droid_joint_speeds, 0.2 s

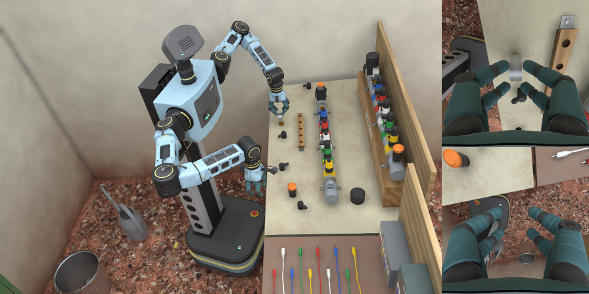R joints 100 67 -101 121 -88 86 -44, 406 -252 216, 0 0 -100, 12 -99 0, 35, tips 18 -25 131, 19 26 131, -19 25 131, -19 -25 131. L joints 66 99 -97 135 -110 66 55, 284 359 90, 0 0 -100, 96 27 0, 17, tips 19 17 129, 19 -16 129, -19 -15 129, -19 16 129. Torso joints 731. Base. Camera 902 -1130 1380, -42 61 -67, 89 40 -20

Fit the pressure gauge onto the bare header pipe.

[0.00, 0.00, 0.00, 0.00, 0.00, 0.00, 0.00, 0.69, 0.000, 0.000, 0.000, 0.000, 0.000, 0.000, 0.000, 0.000, 0.000, 0.000, 0.000, 0.000, -0.14, -0.16, -0.12, -0.18, -0.16, -0.21, 0.13, 0.76, 0.000, 0.035, 0.012, 0.000, -0.052, 0.019, 0.000, -0.057, 0.019, 0.000, 0.057, 0.019, 0.000, 0.000, 0.000, 0.00]
